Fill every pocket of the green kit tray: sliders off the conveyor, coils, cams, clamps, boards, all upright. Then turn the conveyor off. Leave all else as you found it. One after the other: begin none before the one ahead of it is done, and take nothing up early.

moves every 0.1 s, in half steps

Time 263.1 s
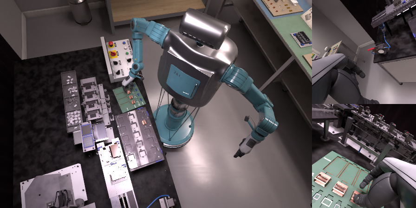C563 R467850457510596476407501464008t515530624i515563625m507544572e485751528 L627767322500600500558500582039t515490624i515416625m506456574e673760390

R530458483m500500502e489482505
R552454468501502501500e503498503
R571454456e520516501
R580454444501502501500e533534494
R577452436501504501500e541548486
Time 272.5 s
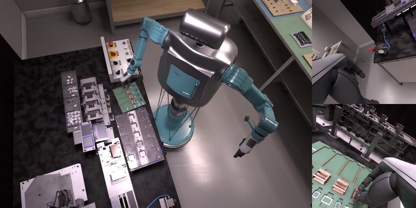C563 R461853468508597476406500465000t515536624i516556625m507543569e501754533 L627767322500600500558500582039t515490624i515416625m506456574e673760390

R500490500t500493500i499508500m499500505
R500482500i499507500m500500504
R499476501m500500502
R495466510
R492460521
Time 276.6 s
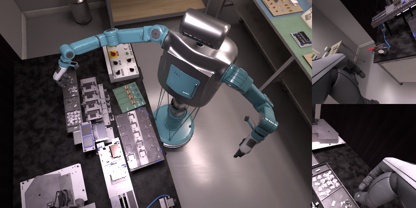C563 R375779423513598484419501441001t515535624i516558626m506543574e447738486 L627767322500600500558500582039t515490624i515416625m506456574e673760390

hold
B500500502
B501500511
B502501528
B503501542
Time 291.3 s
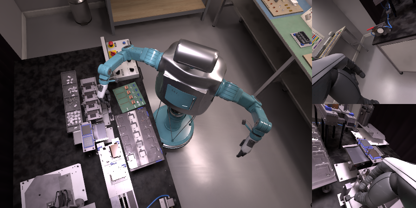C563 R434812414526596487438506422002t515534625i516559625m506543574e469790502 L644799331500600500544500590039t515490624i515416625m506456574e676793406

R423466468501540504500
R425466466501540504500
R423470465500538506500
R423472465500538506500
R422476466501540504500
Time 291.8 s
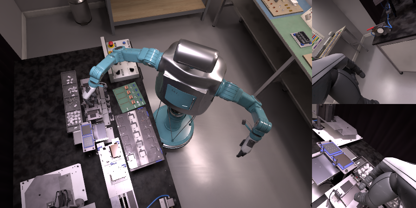C563 R413804405517597480414504449002t515534625i516559625m506543574e455783492 L644799331500600500544500590039t515490624i515416625m506456574e676793406

R420480465501540504500
R421486462501538504500
R421492462501538504500
R419504463501540504500
R422518466501540504500
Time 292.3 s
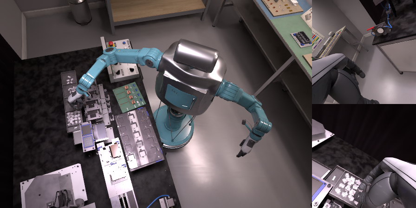C563 R391802395506597478401502484002t515534625i516559625m506543574e442771478 L644799331500600500544500590039t515490624i515416625m506456574e676793406

R439540473503536503500
R460556478503532503500
R481556485503524503500
R495546491503514503500
R502528496501506501500
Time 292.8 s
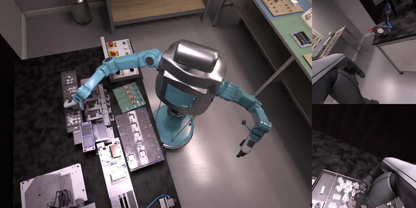C563 R383813391499598479400501506002t515534625i516559625m506543574e442779464 L644799331500600500544500590039t515490624i515416625m506456574e676793406

hold
hold
hold
R500510492
R499520482
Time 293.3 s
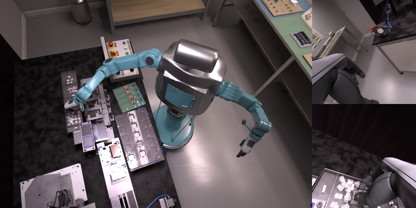C563 R383816390499598479400500506002t515534625i516559625m506543574e443780463 L644799331500600500544500590039t515490624i515416625m506456574e676793406

R499528476499500501500
R501532477
R500532486
R499526493
R500520497
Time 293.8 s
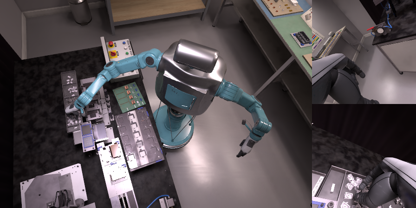C563 R382823386499598479400500506002t515534625i516559625m506543574e444783459 L644799331500600500544500590039t515490624i515416625m506456574e676793406

R501516499
R500512500
R500508500
R500504500
hold
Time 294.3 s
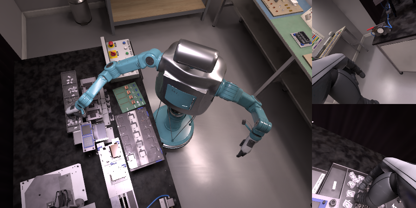C563 R383826386498598479400500506002t515534625i516559625m506543574e445785459 L644799331500600500544500590039t515490624i515416625m506456574e676793406

Rt500503500i500497500
Rt500505500i500495500
Rt500505500
Rt500506500i501494500
Rt500503500
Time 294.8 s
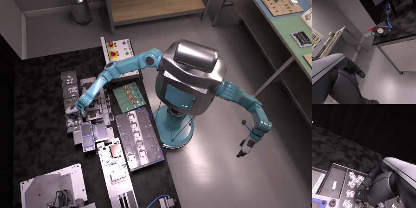C563 R383825386498598479400500506000t515540625i516554626m506543574e445785459 L644799331500600500544500590039t515490624i515416625m506456574e676793406

Rt500505498i501495498m500500499
Rm500500497
hold
Rm500500497
Rm500500497
hold
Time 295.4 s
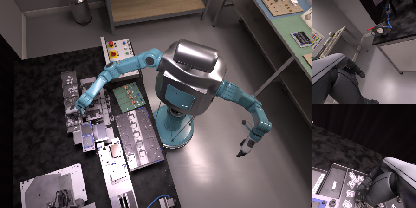C563 R383825386498598479400500506000t515539624i516554626m506544570e445785459 L644799331500600500544500590039t515490624i515416625m506456574e676793406

hold
R500498500
R500492500
R500484500
R500476500
R500468500
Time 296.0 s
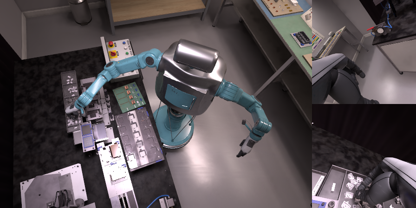C563 R383822386498598479400500506000t515539624i516554626m506544569e444784459 L644799331500600500544500590039t515490624i515416625m506456574e676793406

R500460500500498500500
R501450501500490500500
R507438504500480500500
R519428515501472499500
R533426524501466499500
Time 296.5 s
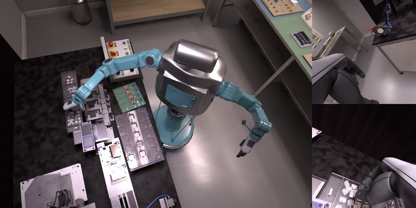C563 R385808387501598479400500493000t515539624i516554626m506544569e442778463 L644799331500600500544500590039t515490624i515416625m506456574e676793406

R553438536500462500500
R568458543499460499500e506460591
R579478546500460497500e523492583
R582492549500460497500e539530568
R582506552500462497500
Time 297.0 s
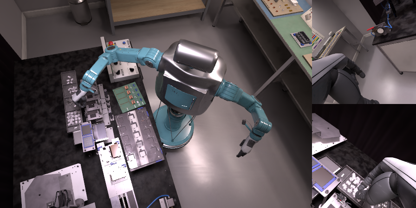C563 R403798399508598481409499458000t515539624i516554626m506544569e445774484 L644799331499600500544501590039t515490624i515416625m506456574e676793406

R580516553501462499500
R578522553501462499500
R578528553501462499500
R576532552501462499500
R578536551500460497500
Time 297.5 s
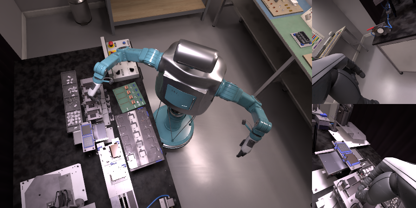C563 R424803413514598485429499430000t515539624i516554626m506544569e462788497 L644799331500600500544501590039t515490624i515416625m506456574e676793406

R576540549500460497500
R576542549501462499500
R575542548501462499500
R572544548500462497500
R572546548500462497500
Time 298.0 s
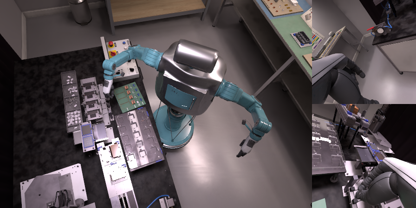C563 R444814426519598491458499409000t515539624i516554626m506544569e482793507 L644799331500600500544500590039t515490624i515416625m506456574e676793406

R574548546501462499500
R571550543501460499500
R571552543500460500500
R568554543500462500500
R568554543501462499500
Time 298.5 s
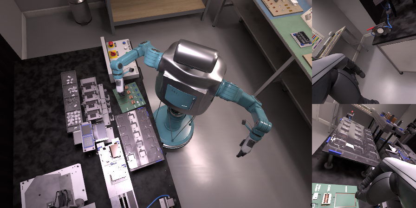C563 R463828438520598498493499400000t515539624i516554626m506544569e500791515 L644799331500600500544500590039t515490624i515416625m506456574e676793406

R567556542501462499500
R562560540501462499500
R555562536500464500500
R546560528500466500500
R531552518501476499500
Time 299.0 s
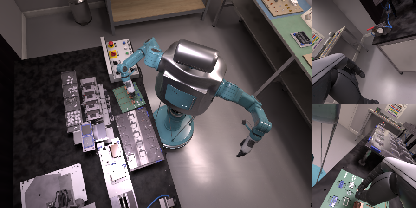C563 R479844448520598505526500403000t515539624i516554626m506544569e509788518 L644799331500600500544500590039t515490624i515416625m506456574e676793406

R515540510501484499500
R506522503
hold
R500500500500500500500
hold
hold
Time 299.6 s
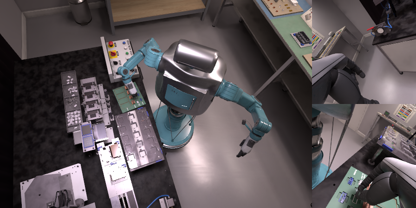C563 R481849449520598507533500406000t515539624i516554626m506544569e508788518 L644799331500600500544500590039t515490624i515416625m506456574e676793406

R499504499504500496500
R497510497512500492500
R496512496517500489500
R496512496519500488500
R497514497516500491500
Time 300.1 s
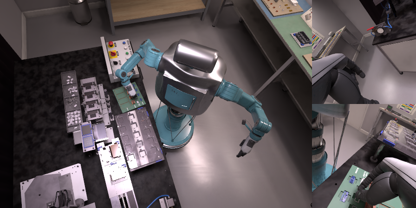C563 R481851449527595517534508406000t515539624i516554626m506544569e500790516 L644799331500600500544500590039t515490624i515416625m506456574e676793406

R497514497510500493500
R499514499504500496500
R500512500
R500510500
R500506500
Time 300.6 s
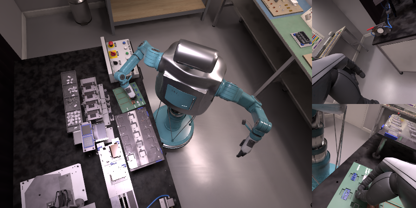C563 R481855449530593522534511407000t515539624i516554626m506544569e497792514 L644799331500600500544500590039t515490624i515416625m506456574e676793406

R500504497
hold
R499500496
hold
R499502499
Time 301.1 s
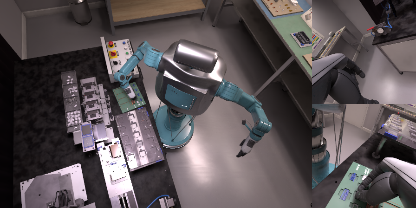C563 R480855448530593522534511407000t515539624i517554625m506544569e497792514 L644799331500600500544500590039t515490624i515416625m506456574e676793406

hold
R500502500
hold
hold
hold
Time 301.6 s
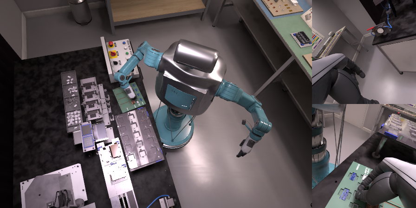C563 R480855448530593522534511407000t515539624i517554625m506544569e497793513 L644799331500600500544500590039t515490624i515416625m506456574e676793406

R500500500501500499500t501504499i500496499
Rt501500500i500501500m500500502
R500496500t500495500i499505500m500499503
R500490500t500493500i499507500m500499504
R500482500m500500502e504498502
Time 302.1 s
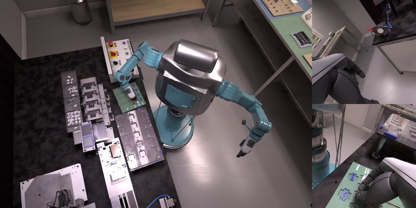C563 R480855448531593522534511407000t515536624i516558625m506543572e496792513 L644799331500600500544500590039t515490624i515416625m506456574e676793406

R500474500500502500500t500499500i500501500m500500502
R499460499500508500500m500501502
R496444498499516501500
R486428497499526501500
R473416492497534503500
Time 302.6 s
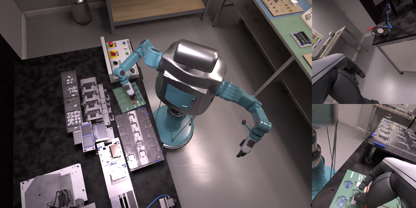C563 R479842448532593518523511403002t515534624i516559625m506544575e499789516 L644799331500600500544500590039t515490624i515416625m506456574e676793406

R458416485497538503500
R445422480497540503500
R434430474497540503500
R426440471497540503500
R419448466498538504500
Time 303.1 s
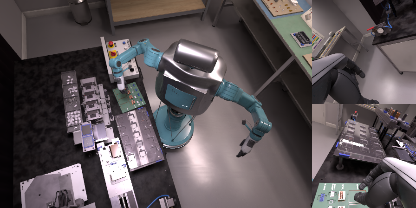C563 R466823442533594505491509401002t515535624i516559625m506544575e495788516 L644799331500600500544500590039t515490624i515416625m506456574e676793406

R418456465498538504500
R415464465498540504500
R412470465498540504500
R411474463500538506500
R412478462500538506500
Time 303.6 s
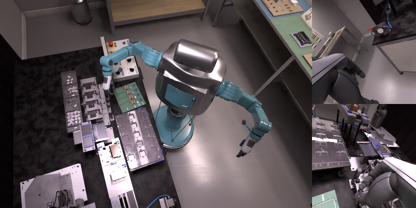C563 R441812431530595492453507412002t515535624i516559625m506544575e479788510 L644799331500600500544500590039t515490624i515416625m506456574e676793406

R412482462500540506500
R409486462500540506500
R409490462500538506500
R409492462500538506500
R409496462501540507500
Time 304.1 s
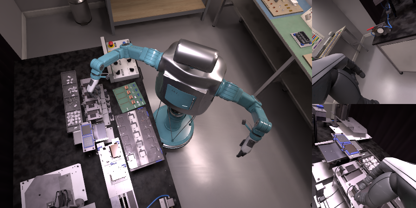C563 R417808421522596483425505434002t515535624i516559625m506544575e464785501 L644799331500600500544500590039t515490624i515416625m506456574e676793406

R409498462501540507500
R411502460503540506500
R411504460503540506500
R411508460503538506500
R411512460503538506500
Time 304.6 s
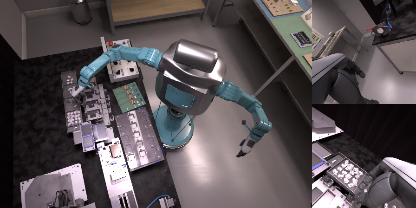C563 R392809410511597479406503466002t515535624i516559625m506544575e449776489 L644799331500600500544500590039t515490624i515416625m506456574e676793406

R416514463503538506500
R425518469503534506500
R446522477501524504500
R468526483501516501500
R488520493501508501500
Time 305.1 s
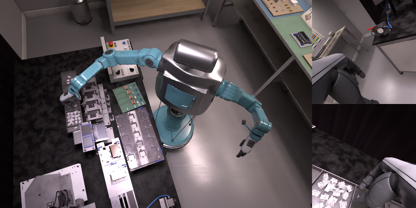C563 R375813403503598479400501492002t515535624i516559625m506544575e442773474 L644799331500600500544500590039t515490624i515416625m506456574e676793406

R497510497
hold
hold
R502508490
R502518482
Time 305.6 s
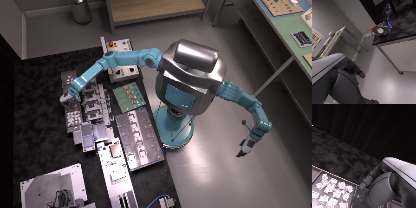C563 R374815402502598479400500493002t515535624i516559625m506544575e442775472 L644799331500600500544500590039t515490624i515416625m506456574e676793406

R504530477501498501500
R504534477
R505534485500498500500
R502526493
R501520499
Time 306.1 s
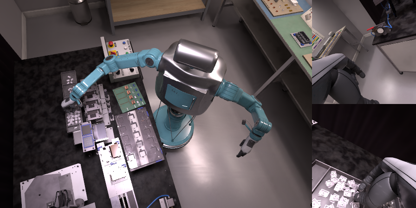C563 R375823397502598479400500491002t515535624i516559625m506544575e443779468 L644799331500600500544500590039t515490624i515416625m506456574e676793406

R500516500
R500512500
R500508500
hold
hold
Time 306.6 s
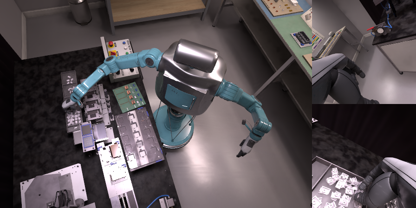C563 R375826397502598479400500491002t515535624i516559625m506544575e444780468 L644799331500600500544500590039t515490624i515416625m506456574e676793406

Rt500503500i500498500
Rt500505500i500495500
hold
Rt500505500i501494500
Rt500505500
Rt501503499i501496499m500500499
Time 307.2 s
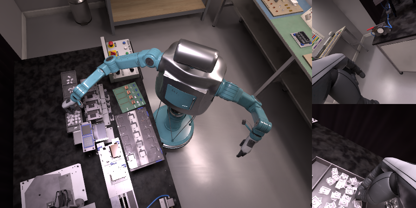C563 R375825397502598479400500491000t515540625i516554626m506544575e444780468 L644799331500600500544500590039t515490624i515416625m506456574e676793406

Rt501503498i501496498m500500497
hold
Rm500500497
Rm500500497
hold
hold
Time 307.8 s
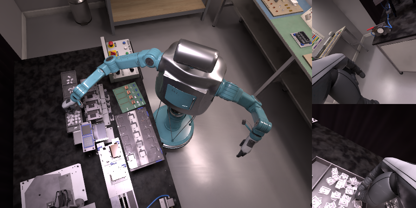C563 R375825397502598479400500491000t515539624i517554626m506544570e444780468 L644799331500600500544500590039t515490624i515416625m506456574e676793406

R500496500
R500492500
R500484500
R500478500
R499468499
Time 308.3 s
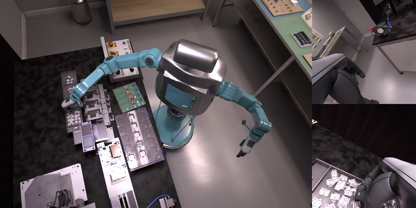C563 R375823397502598479400500491000t515539624i517554626m506544569e443779468 L644799331500600500544500590039t515490624i515416625m506456574e676793406

R500460500500498500500
R503446503500490500500
R508434506500480500500
R522424518500472500500
R540424528501466499500
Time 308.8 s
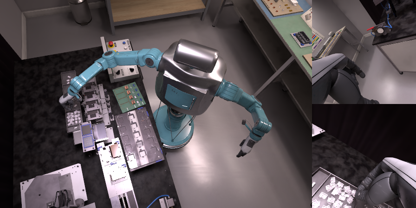C563 R377807399504598480402499479000t515539624i517554626m506544569e441772474 L644799331500600500544500590039t515490624i515416625m506456574e676793406

R557442532500464497500e512476563
R567462536499466499500e525516553
R572482545499466499500e538548546
R580494553501464499500
R586508556501462499500
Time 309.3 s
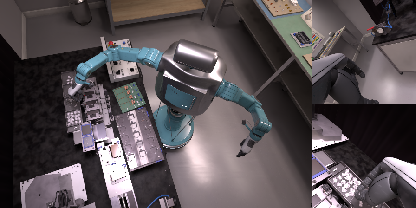C563 R396798409510598482414499448000t515539624i517554626m506544569e449776488 L644799331500600500544500590039t515490624i515416625m506456574e676793406

R587518558501462499500
R589524557501462499500
R587530555501462499500
R586536554500460497500
R583540554500460497500
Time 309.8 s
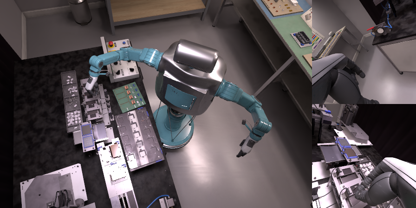C563 R419804424515598487438499422000t515539624i517554626m506544569e467790499 L644799331500600500544501590039t515490624i515416625m506456574e676793406

R583542554500462497500
R585544552501462499500
R583548551501460499500
R582550549501460499500
R580554551500462497500
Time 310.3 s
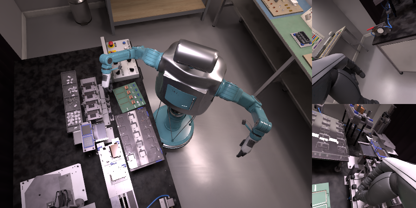C563 R441816438518598493469499405000t515539624i517554626m506544569e487795508 L644799331500600500544500590039t515490624i515416625m506456574e676793406

R579554549500462497500
R578556548501462499500
R576556546501460499500
R575560545501460499500
R574562543501462499500
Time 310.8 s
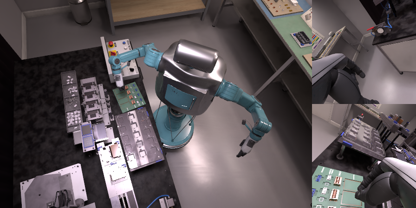C563 R462831451520598501505500400000t515539624i517554626m506544569e506794514 L644799331500600500544500590039t515490624i515416625m506456574e676793406

R568564540501464499500
R558564536500466500500
R542560527500470500500
R525550515501480499500
R511534506501488499500
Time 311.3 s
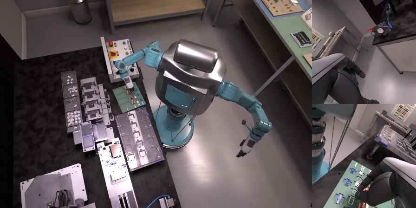C563 R475847460519598507532500405000t515539624i517554626m506544569e514792515 L644799331500600500544500590039t515490624i515416625m506456574e676793406

hold
R500502500
hold
hold
R499504499504500496500
R497508497512502492500
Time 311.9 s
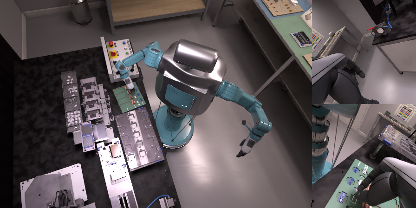C563 R476849460520598508534501406000t515539624i517554626m506544569e513792515 L644799331500600500544500590039t515490624i515416625m506456574e676793406

R496512498517502489500
R496514496519500488500
R497516497516500491500
R499516499510502493500
R499514499
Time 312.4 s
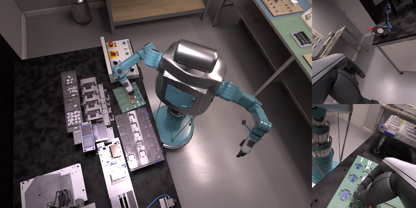C563 R475853460529593521534511406000t515539624i517554626m506544569e505794513 L644799331500600500544500590039t515490624i515416625m506456574e676793406

R500512500501500499500
R500510500
R500508500
R499504499
R499500496
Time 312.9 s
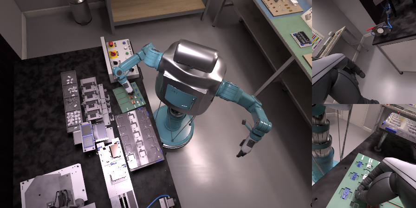C563 R475855460530593522534511407000t515538624i517553625m506544569e504795513 L644799331500600500544500590039t515490624i515416625m506456574e676793406

hold
R499500496
hold
R500502500
hold
